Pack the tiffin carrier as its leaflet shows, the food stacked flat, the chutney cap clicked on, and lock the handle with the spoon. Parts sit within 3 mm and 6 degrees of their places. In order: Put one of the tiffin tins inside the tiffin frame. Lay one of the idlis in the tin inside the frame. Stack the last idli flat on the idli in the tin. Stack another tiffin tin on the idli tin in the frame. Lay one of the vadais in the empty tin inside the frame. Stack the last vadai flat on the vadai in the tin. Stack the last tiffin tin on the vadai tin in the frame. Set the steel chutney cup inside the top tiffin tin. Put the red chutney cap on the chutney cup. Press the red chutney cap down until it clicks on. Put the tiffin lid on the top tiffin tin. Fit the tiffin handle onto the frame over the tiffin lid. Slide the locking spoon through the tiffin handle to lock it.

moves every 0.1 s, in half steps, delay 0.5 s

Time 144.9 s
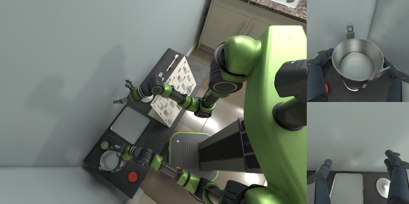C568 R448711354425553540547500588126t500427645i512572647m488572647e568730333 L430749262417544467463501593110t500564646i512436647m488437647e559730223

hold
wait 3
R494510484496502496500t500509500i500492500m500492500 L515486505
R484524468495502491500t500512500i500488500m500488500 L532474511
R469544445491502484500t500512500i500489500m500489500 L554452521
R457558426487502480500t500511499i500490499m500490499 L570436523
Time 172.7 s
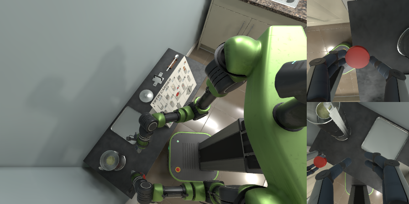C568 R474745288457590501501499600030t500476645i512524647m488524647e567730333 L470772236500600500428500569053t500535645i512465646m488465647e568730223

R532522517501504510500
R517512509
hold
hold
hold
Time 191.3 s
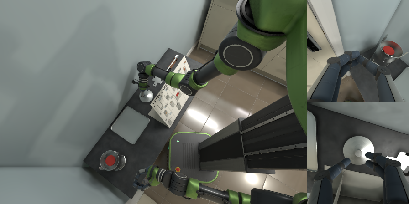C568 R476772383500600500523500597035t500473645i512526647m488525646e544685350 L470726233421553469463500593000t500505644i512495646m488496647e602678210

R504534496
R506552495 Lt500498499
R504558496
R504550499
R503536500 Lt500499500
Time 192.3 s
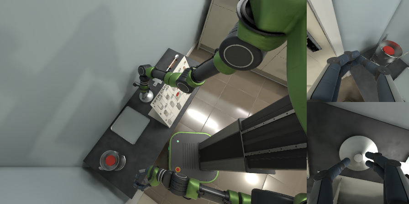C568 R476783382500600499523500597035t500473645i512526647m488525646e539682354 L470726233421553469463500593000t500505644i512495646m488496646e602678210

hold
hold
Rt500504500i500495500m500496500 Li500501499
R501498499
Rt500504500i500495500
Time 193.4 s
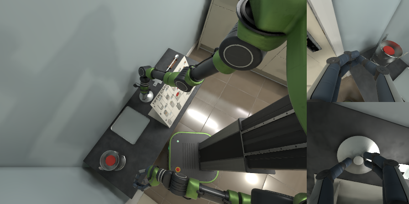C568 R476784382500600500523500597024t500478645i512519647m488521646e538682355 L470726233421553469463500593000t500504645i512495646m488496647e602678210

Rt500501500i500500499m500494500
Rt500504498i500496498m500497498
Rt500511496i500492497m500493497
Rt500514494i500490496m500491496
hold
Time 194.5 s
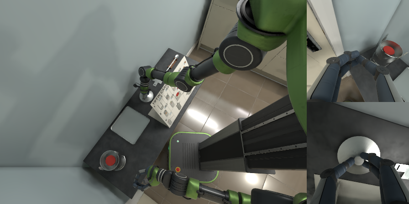C568 R476784382500600500523500597013t500485645i512514646m488515647e538682355 L470726233421553469463500593000t500504645i512495646m488496647e602678210

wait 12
Rt500511496i500491497m500490496
hold
hold
hold
hold
hold
hold
hold
R501478499
R500454497
R499420490
R494398476501502499500
R485394448t500513495i500490497m500489496
R474404421500504500500t500514494i500488496m500487495
R466414404500504500500t500516493i500487495m500486494
R464420395500504500500
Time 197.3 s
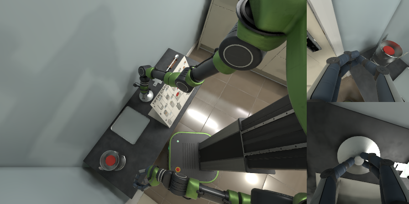C568 R476778382500600500523500597013t500485645i512514646m488515647e542684352 L470726233421553469463500593000t500504645i512495646m488496647e602678210

R462422394500504500500
R461424392499504501500
R462424394499504501500
R462422394499504501500
R464422392499504501500
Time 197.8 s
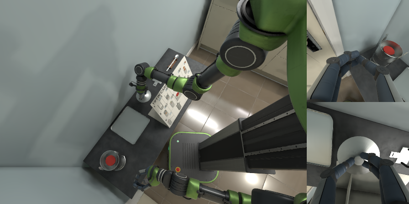C568 R471759369500600501526499597012t500485645i512513647m488515647e550687342 L471726233421553469463500593000t500504645i512495646m488496647e602678210

R463426391499506501500
R463430388497506500500
R464438384499506499500
R466446380500508500500
R469456377500508500500
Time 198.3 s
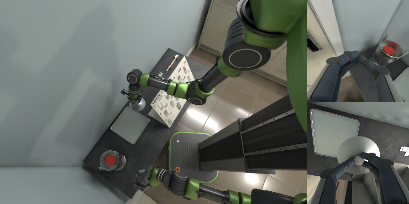C568 R462741343500600501529499596012t500485645i512513647m488515646e550688337 L470726233421553469463500593000t500504645i512495646m488496647e602678210

R468464373499510501500
R469470371499510501500
R469472371499510501500
R469472371499510501500
R469472371499512501500
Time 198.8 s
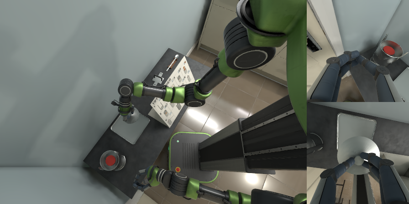C568 R455730321501600501533499594012t500485645i512513647m488515646e545687333 L470726233421553469463500593000t500504645i512495646m488496647e602678210

R471472370499512501500
R473474370499512501500
R473480370499512501500
R482498370499516501500
R490520374499522501500
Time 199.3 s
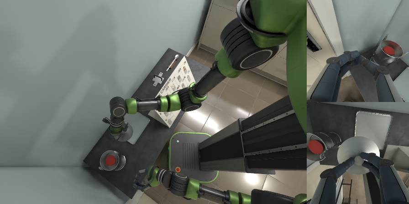C568 R447723290500600501541499591012t500485645i512513647m488515646e536684326 L470726233421553469463500593000t500504645i512495646m488496647e602678210

R505546387499526501500
R514564403499528501500
R522570426499526501500
R522564444499522501500
R519548464499516501500
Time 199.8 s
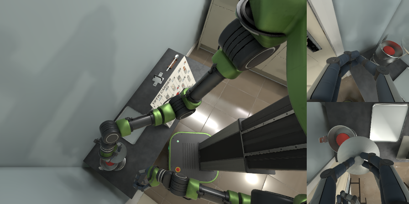C568 R441721262500600501551499586012t500485645i512513647m488515646e527678314 L470726233421553469463500593000t500504645i512495646m488496647e602678210

R512530478499512501500
R508514490
R503504497
hold
hold
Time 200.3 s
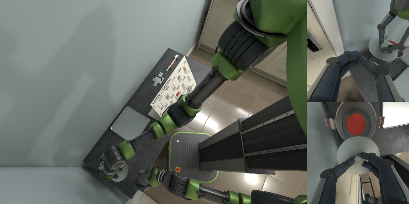C568 R444733246500600500565500576012t500485645i512513647m488515646e527677307 L470726233421553469463500593000t500504645i512495646m488496647e602678210

hold
hold
hold
R504498504
hold
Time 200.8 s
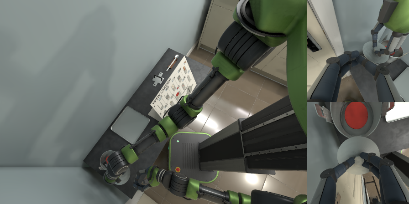C568 R445736243500600500568500574012t500485645i512513647m488515646e528677306 L470726233421553469463500593000t500504645i512495646m488496647e602678210

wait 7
R489498515503500500500
R475498529504500499500t500515494
R455498546504500499500
R447498554504500499500
R446498557
R451498553
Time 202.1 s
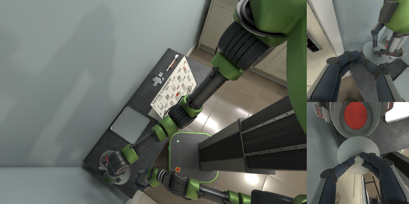C568 R444736245500600501568500574012t500485645i512513647m488515646e528677306 L470726233421553469463500593000t500504645i512495646m488496647e602678210

R455498546
R460498542
R467498532
R476498524
R488498514
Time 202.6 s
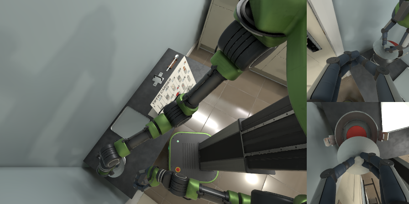C568 R434737255501600503568497574012t500485645i512513647m488515646e521674308 L470726233421553469463500593000t500504645i512495646m488496647e602678210

hold
hold
R503498503
hold
hold
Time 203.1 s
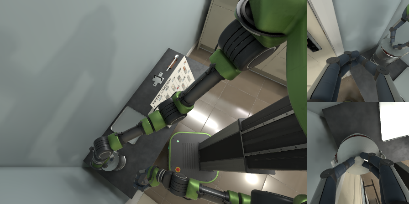C568 R427737261501600503568497574012t500485645i512513647m488515646e516671309 L470726233421553469463500593000t500504645i512495646m488496647e602678210

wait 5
R503502500
R503508500
R503514500
R503514500
R503512500
R503508500
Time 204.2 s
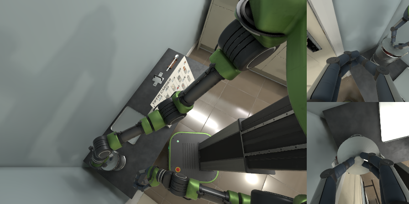C568 R427737261501600503568497574012t500485645i512513647m488515646e516671309 L470726233421553469463500593000t500504645i512495646m488496647e602678210

hold
hold
R503502503
hold
hold
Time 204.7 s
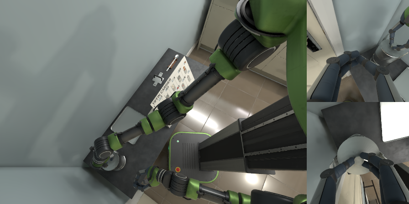C568 R427740261501600503568497573012t500485645i512513647m488515646e516671309 L470726233421553469463500593000t500504645i512495646m488496647e602678210

hold
hold
hold
R501506501
R501514501
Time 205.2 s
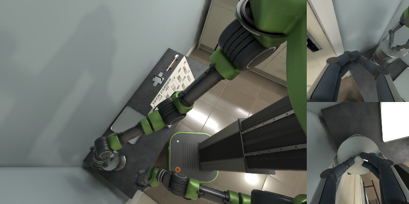C568 R427740261501600503568497573012t500485645i512513646m488515646e516671309 L470726233421553469463500593000t500504645i512495646m488496647e602678210

R503520500
R504526502
R504530502t500513495i500487495m500485494
R504534504t500515494m500487496
hold
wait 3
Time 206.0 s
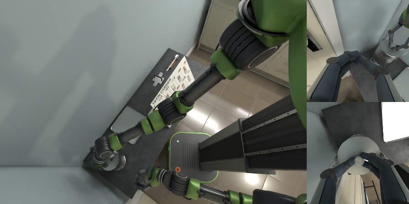C568 R427741261500600502568499573011t500486644i512514646m488516646e515670309 L471726233421553469463500593000t500504645i512495646m488496647e602678210

R507522505
R507512505
R506504503
R506500503
R506498503
hold
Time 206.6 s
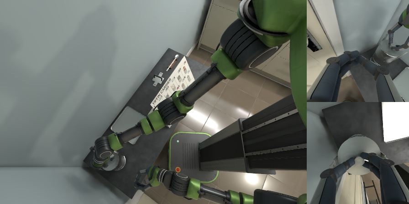C568 R427741261500600502568498573011t500486644i512514646m488516646e515670309 L471726233421553469463500593000t500504645i512495646m488496647e602678210

hold
hold
hold
hold
hold
hold
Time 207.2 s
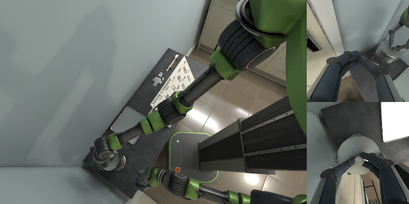C568 R427740261501600503568497574012t500485645i512513647m488516647e516671309 L470726233421553469463500593000t500504645i512495646m488496647e602678210

R503496503t500514494i500489496m500488496
R503494503t500506497i500495498m500495498
Rt500499500i500501500m500501500
R501494501t500499500i500502500m500502500
Rt500498500i500503500m500503500
Rt500497500i500504500m500504500
Rt500490500i500511500m500509500
hold
Ri500507500m500505500
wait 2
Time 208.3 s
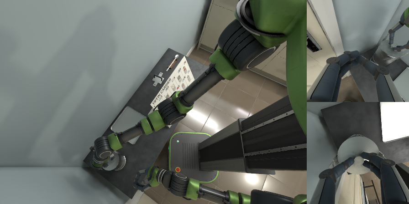C568 R427740261501600503568497574019t500482645i512517647m488519647e516671309 L471726233421553469463500593000t500504645i512495646m488496647e602678210

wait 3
R503478500t500504501i500494500m500494500
R504456504
R515430516499496501500t500505500
R530420535499492501500t500504499i500496499m500497499
R551424562499486501500t500502500i500499500m500499500
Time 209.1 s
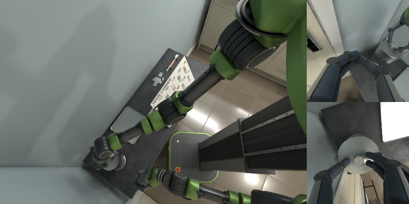C568 R427740261501600503568497574036t500473645i512526647m488526647e516671309 L470726233421553469463500593000t500504645i512495646m488496647e602678210

R567438582500482500500t500501500
R576450598501480501500
R580456603501478501500
R580460606500478503500
R579468607500478500500
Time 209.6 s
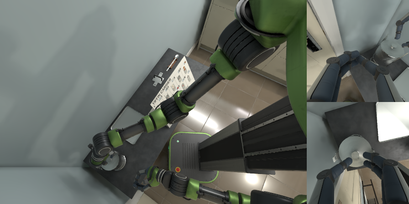C568 R432725267499600502564499577024t500479645i512520647m488520647e522675313 L470726233421553469463500593000t500504645i512495646m488496647e602678210

R576480610500482500500
R568496614500486500500
R563516616
R555532617501494499500
R551542618501498499500
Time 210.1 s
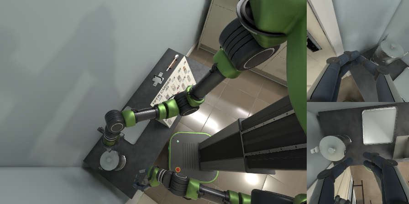C568 R447717287497600502552500585024t500479646i512520647m488520647e538684325 L471726233421553469463500593000t500504645i512495646m488496647e602678210

R547546617
R547548617
R546548615
R546550615
R546548615
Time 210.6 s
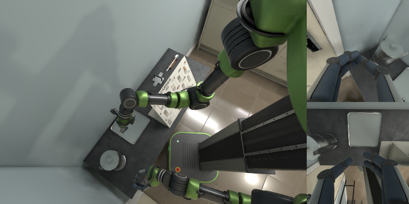C568 R461721315497600501546500589024t500479646i512520647m488520647e553688332 L470726233421553469463500593000t500504645i512495646m488496647e602678210

R546548615
R546548615
R546550615
R546548615
R546548615
